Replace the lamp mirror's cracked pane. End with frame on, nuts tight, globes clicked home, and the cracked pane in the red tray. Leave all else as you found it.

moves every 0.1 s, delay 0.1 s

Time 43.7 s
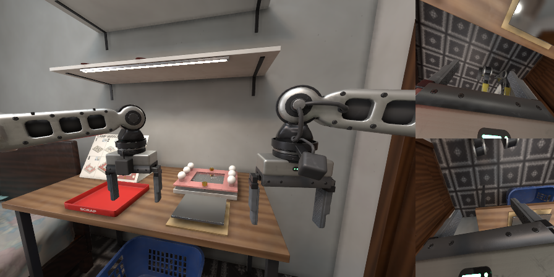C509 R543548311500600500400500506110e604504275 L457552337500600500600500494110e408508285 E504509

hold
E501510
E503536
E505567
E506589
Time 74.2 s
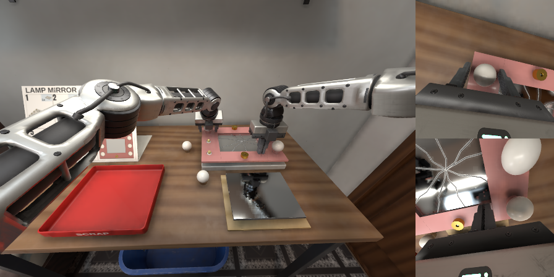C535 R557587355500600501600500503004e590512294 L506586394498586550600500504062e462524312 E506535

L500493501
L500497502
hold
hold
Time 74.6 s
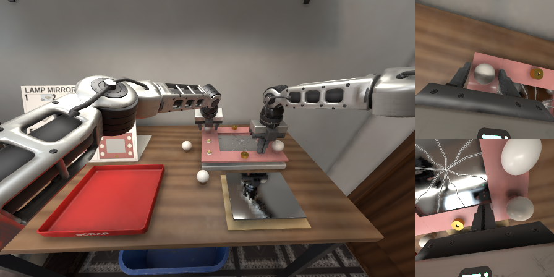C535 R557587355500600500600500503004e590512294 L505583393498587550600500504062e461523312 E506536

L501502501500500500467
hold
L500502501
hold
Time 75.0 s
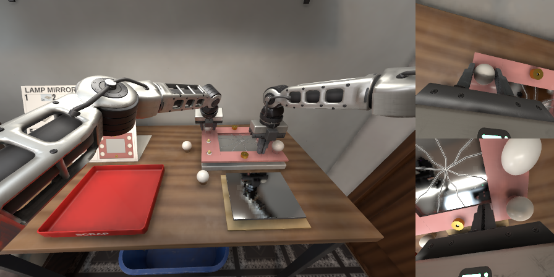C535 R557587355500600500600500503004e590512294 L505584393498587550600500504040e461523312 E506536

L501501501
L501496501
L501490501
R501513500 L501482501
R501512500 L498482501499500500500
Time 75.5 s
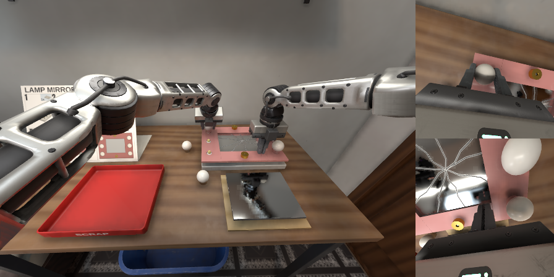C535 R557587355500600500600500503004e590512294 L506581393498586550600500504039e461522311 E506536

R501506500 L488489501
R501498500 L477497500
R501484500 L465500499e467487499
R500470500 L457500497
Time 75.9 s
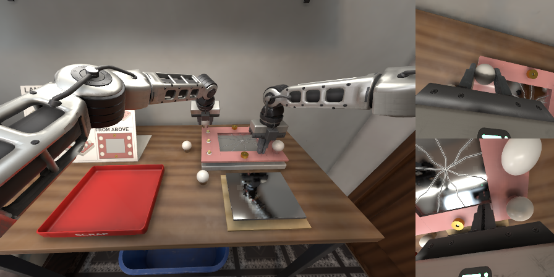C536 R557587354500600500600500503004e590512293 L501576393498587550600500504039e455518311 E506535

R500466500 L458507497
R503472501 L465517498
R512480501 L479527499
R519487501 L492533499
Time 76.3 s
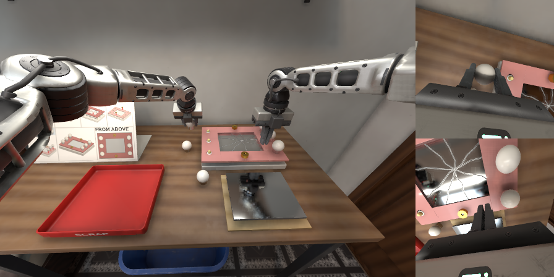C536 R557574354500600500600500503004e590506291 L484579392498587550600500504039e440515310 E506535

R526494501 L499535499e502514502
R528499501 L500532500e504513502
R524500501 L500522500e504510502
R517501501 L500514500
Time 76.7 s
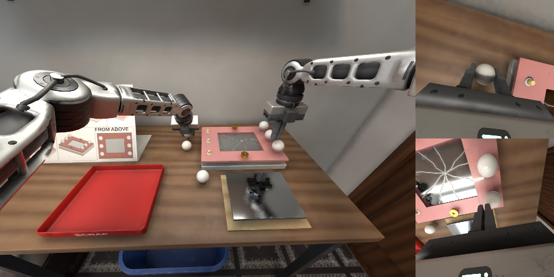C536 R567571355500600500600500504004e595506289 L482593391498587549600500504039e440521311 E506536

R508501500
L500502500
R500500500
hold
